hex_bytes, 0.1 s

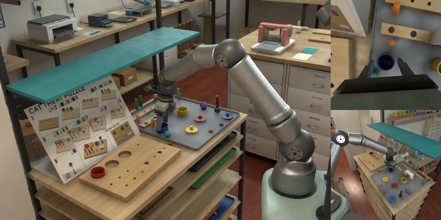R -56 790 1462, -16 99 7, 38 0 93, 68. Base. Camera 832, -2 44 90, 100 5 0

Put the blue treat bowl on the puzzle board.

80280081B80080080062E800800800
